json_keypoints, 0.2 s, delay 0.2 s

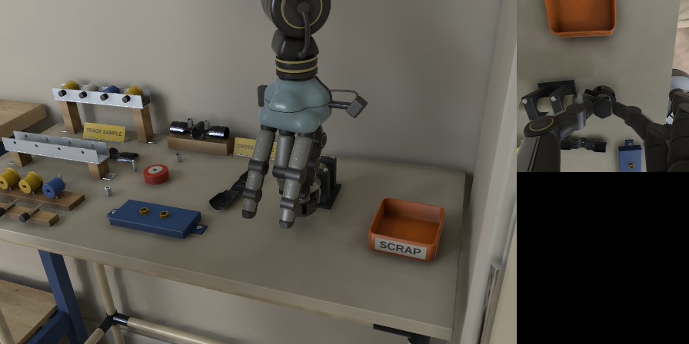R 700 0 90, 0 -1 -100, -90 -44 0, 25, tips 0 -25 175, 30 106 171, 0 23 178, -30 109 169. Camera 272 -558 500, 46 74 -49, 83 -56 -6
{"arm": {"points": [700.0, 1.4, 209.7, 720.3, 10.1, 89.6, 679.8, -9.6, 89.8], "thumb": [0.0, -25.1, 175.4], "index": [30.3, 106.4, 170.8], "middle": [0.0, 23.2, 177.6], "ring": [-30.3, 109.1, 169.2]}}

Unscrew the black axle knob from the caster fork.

{"arm": {"points": [700.6, 1.0, 210.5, 704.7, 14.7, 90.4, 696.1, -14.1, 90.6], "thumb": [0.0, -11.9, 170.8], "index": [30.3, 98.8, 175.0], "middle": [0.0, 2.2, 170.0], "ring": [-30.3, 100.2, 173.8]}}
